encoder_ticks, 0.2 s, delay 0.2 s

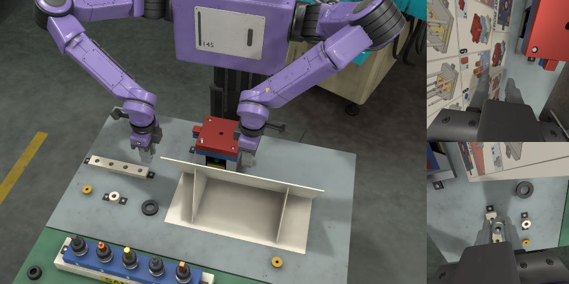R joints 113 45 51 121 -67 -75 1, 413 -166 971, 1 -1 -100, 100 0 1, 25. L joints 134 25 36 129 -56 -52 -4, 367 123 994, 0 0 -100, -100 6 0, 32. Torso joints 847. Base. Camera 1134 222 1975, -62 -17 -77, -26 97 0
3328,2563,2632,3426,1286,1199,2060,25,3575,2330,2462,3512,1406,1458,2007,32,847,0,0,2048

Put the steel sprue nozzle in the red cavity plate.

3378,2407,2696,3540,1330,1216,2295,0,3577,2333,2462,3514,1408,1456,2006,32,846,0,0,2048
